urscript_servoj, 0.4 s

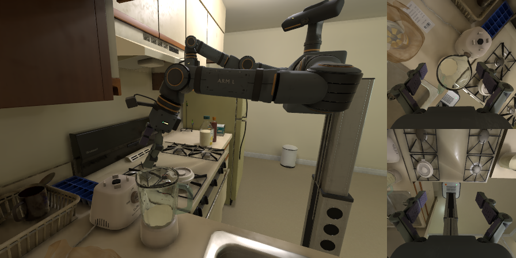R joints 98 -21 18 3 -115 22, 628 8 490, 0 0 -100, 0 -100 0, 106. L joints 5 78 87 71 -68 -137, 528 589 296, 43 14 -89, 66 -72 20, 106. Torso joints 937. Camera 232 966 479, 36 -91 -23, -93 -37 1
servoj([1.7086, -0.3690, 0.3127, 0.0548, -2.0108, 0.3897]) # right
rq_move(0) # right
servoj([0.0865, 1.3658, 1.5177, 1.2319, -1.1897, -2.3883]) # left
rq_move(0) # left
set_torso([0.937])

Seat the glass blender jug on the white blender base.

servoj([0.0297, 1.3194, 1.4835, 1.1617, -1.1598, -2.6552]) # left
